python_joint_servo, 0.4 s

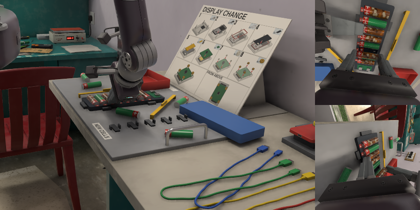R joints -3 33 63 72 77 48 -73, 379 -13 38, -6 72 -69, -5 69 73, 0. L joints -22 54 -1 104 0 23 26, 441 29 67, -1 0 -100, -7 100 1, 64. Torso joints 800. Base. Camera 115 -939 363, 37 87 -33, 92 -38 4
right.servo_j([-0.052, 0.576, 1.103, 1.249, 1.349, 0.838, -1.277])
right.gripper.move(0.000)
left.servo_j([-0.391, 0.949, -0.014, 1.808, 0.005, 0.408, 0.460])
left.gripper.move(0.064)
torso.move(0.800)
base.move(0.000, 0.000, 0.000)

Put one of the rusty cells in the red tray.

right.servo_j([-0.052, 0.573, 1.106, 1.253, 1.347, 0.830, -1.277])
left.servo_j([-0.380, 0.934, -0.017, 1.814, 0.006, 0.420, 0.449])
left.gripper.move(0.052)
